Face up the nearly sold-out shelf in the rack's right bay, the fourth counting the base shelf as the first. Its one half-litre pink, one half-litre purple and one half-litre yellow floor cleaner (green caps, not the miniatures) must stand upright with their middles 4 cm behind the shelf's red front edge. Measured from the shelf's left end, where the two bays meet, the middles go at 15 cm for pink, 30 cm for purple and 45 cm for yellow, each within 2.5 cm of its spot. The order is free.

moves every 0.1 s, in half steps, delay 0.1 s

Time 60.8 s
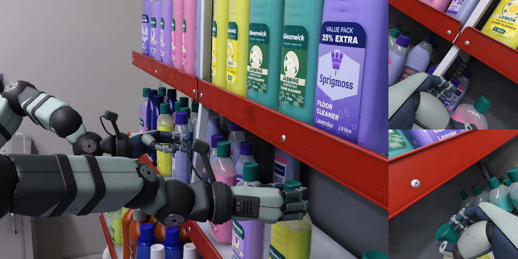C514 R539571433567509573574498433025t513522604i517560605m504561605r489562602e437548372 L491574509592509462462504408060t513497604i518425606m503425605r489424602e389554545

R487502493
R490504496499500499500
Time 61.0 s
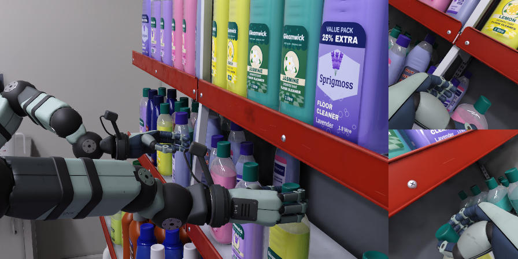C514 R538572432567509574574497433025t513522604i517560605m504561605r489562602e437549370 L491574509592509462462504408060t513497604i518425606m503425605r489424602e389554545

R493504498
R494506500
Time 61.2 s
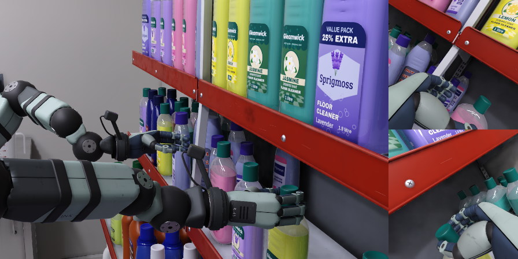C514 R538573432567509574574497433025t513522604i517560605m504561605r489562602e437549370 L491574509592509462462504408060t513497604i518425606m503425605r489424602e389554545

R494504500
hold
